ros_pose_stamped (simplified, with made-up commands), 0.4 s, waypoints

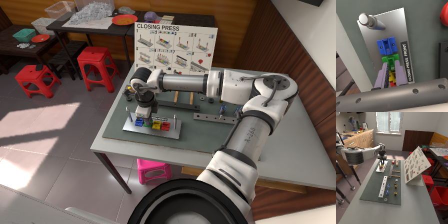R 604 219 851, 0 0 -100, 100 10 0, 15. Base. Camera 243 22 1412, 60 18 -78, 29 -96 0
pose: {position: {x: 0.6037, y: 0.2187, z: 0.8514}, orientation: {x: -0.672, y: -0.741, z: -0.001, w: 0.002}}
gripper: {position: 0.0149}
base: {forward: 0.0000, left: 0.0000, turn_left: 0.000}

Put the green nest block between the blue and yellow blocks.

pose: {position: {x: 0.6036, y: 0.2187, z: 0.8474}, orientation: {x: -0.669, y: -0.744, z: -0.002, w: 0.002}}
gripper: {position: 0.0299}
base: {forward: 0.0000, left: 0.0001, turn_left: 0.000}
